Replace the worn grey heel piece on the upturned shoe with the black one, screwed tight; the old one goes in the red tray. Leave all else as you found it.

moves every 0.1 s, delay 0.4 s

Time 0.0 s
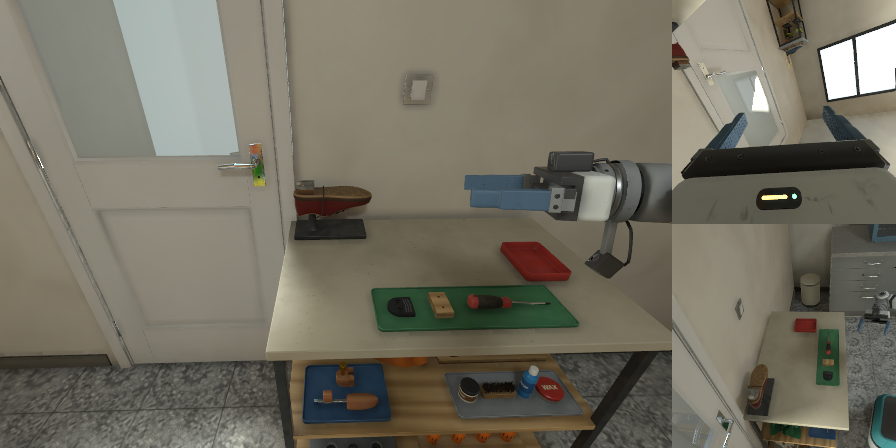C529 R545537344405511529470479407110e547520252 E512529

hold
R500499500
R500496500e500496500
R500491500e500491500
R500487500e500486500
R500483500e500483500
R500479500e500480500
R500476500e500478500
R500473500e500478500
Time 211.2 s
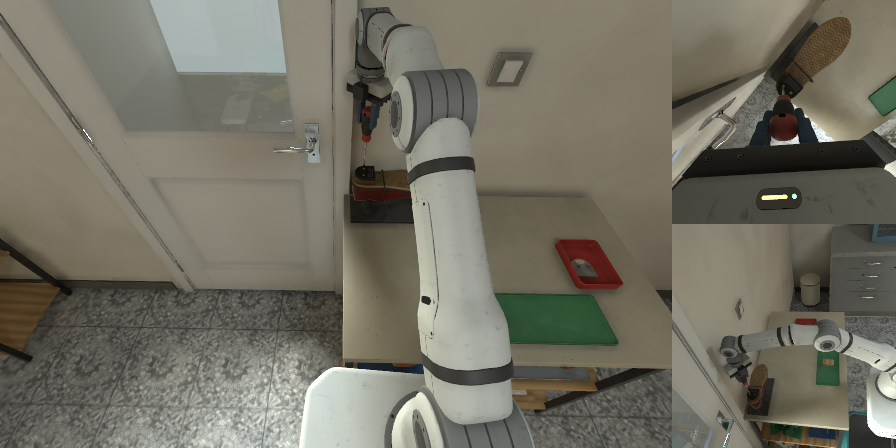C551 R523618436501600503586501449031e534554343 E505550

R501499500500442498500
R501500500500442498500
R502500501500442498500
R502501501500442498500
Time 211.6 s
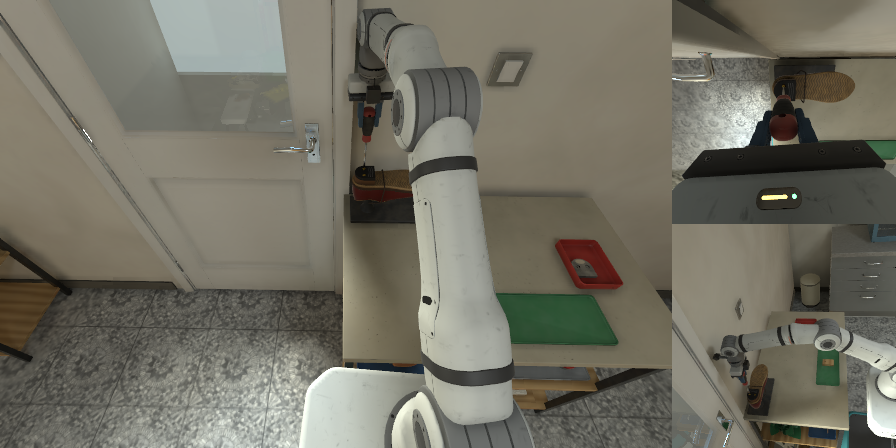C551 R524618436501600503596498527031e535553342 E505550

R501502501500445498500
R501504501500460499500
R501504500500476499500
R500505500500490499500
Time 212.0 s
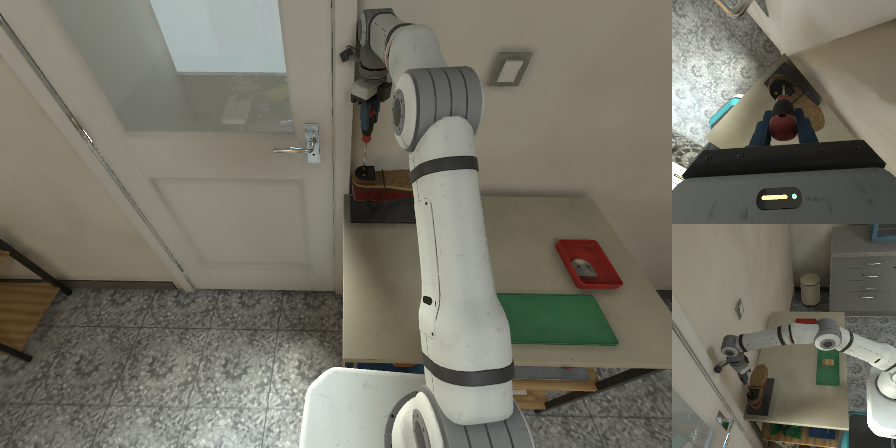C551 R524619437501600504545496589031e535553342 E505550

hold
hold
hold
R500505499500523501500
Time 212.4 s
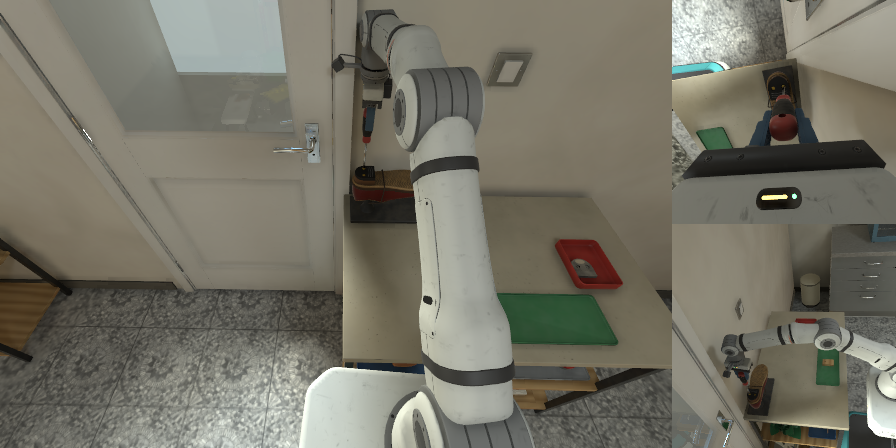C551 R524619437500600505506495600031e535553343 E505550

R500505499500546501500
R499505499499559501500
R499505499499560502500
R499505499500560502500
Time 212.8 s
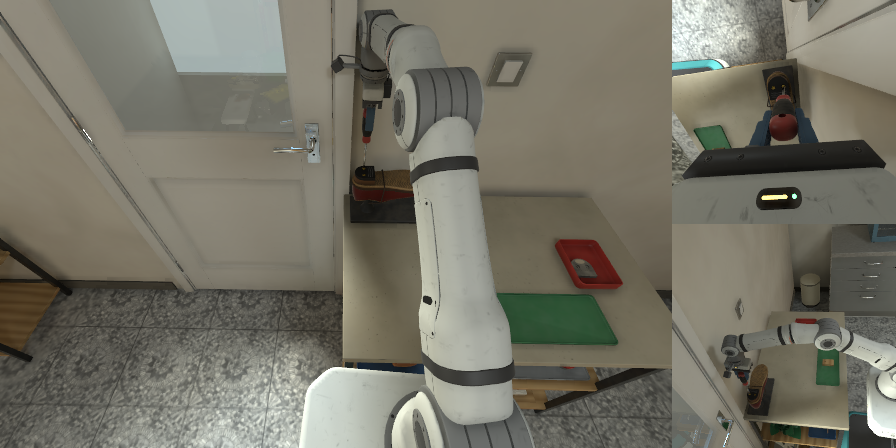C551 R524619437500600505516495599031e535553343 E505550

R498505499500560502500
R498505500499560501500
R498505501499560502500
R498505500500560502500
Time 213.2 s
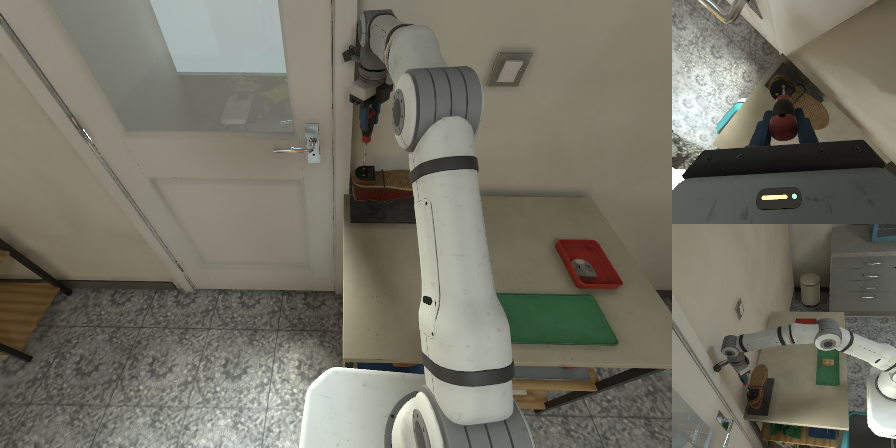C551 R524619436500600504583497556031e535552342 E505550

R498505500500560502500
R498505501500560502500
R499505502499561502500
R499505502500561502500
